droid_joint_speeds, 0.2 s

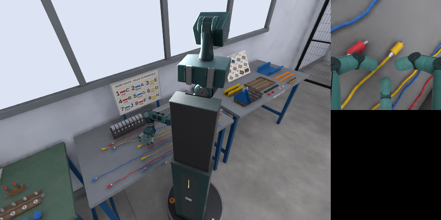R joints -84 25 61 27 -110 -4, 13 448 29, -44 34 -83, 21 94 28, 31, tips 0 -23 136, 21 12 136, -21 12 136. Torso joints 799. Base. Camera -661 -160 1030, 69 39 -62, 43 -90 -8

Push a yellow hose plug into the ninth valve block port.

[-0.08, 0.18, -0.36, -0.05, 0.13, -0.16, 0.83, 0.000, 0.007, 0.000, -0.012, -0.007, 0.000, 0.012, -0.007, 0.000, 0.000, 0.000, 0.000, 0.00]
